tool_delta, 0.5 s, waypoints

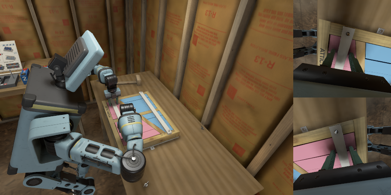R -82 779 659, 1 100 0, -91 1 -40, 44. L -221 780 971, 0 100 0, 92 0 40, 44. Base. Camera 843, 2 59 81, 100 -4 0

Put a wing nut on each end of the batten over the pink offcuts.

R501500457500500500500 L503500455500500499500 B500500500
